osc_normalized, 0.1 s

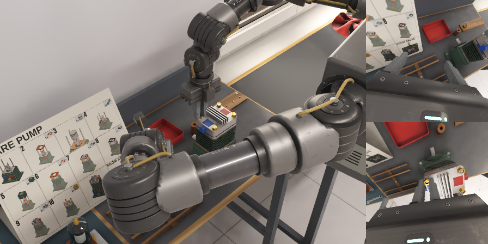R 489 82 218, 0 0 -100, -25 -97 0, 12. L 518 280 196, 48 -46 -75, -69 -72 0, 94. Camera -101 934 1128, 45 -59 -67, -79 -61 0

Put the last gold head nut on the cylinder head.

[-0.001, 0.001, -0.002, 0.000, 0.000, -0.331, 0.83, 0.000, 0.000, 0.000, 0.000, 0.000, 0.000, -0.71]
